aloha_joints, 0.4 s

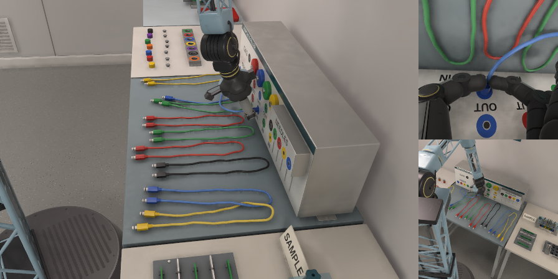R joints 13 75 -14 100 -41 -27 -43, 709 -258 895, 43 -4 -90, 30 95 11, 2, tips 0 -15 157, 30 112 167, 0 11 159, -30 112 167. Torso joints 858. Camera 35 -1026 1566, 44 65 -62, 84 -54 3
[0.227, 1.310, -0.245, 1.745, -0.716, -0.472, -0.744, 0.01, 0.000, -0.015, 0.157, 0.030, 0.112, 0.167, 0.000, 0.011, 0.159, -0.030, 0.112, 0.167, 0.858]

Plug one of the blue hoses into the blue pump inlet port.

[0.226, 1.312, -0.248, 1.740, -0.716, -0.482, -0.749, 0.00, 0.000, -0.010, 0.156, 0.030, 0.099, 0.175, 0.000, 0.003, 0.156, -0.030, 0.099, 0.174, 0.858]
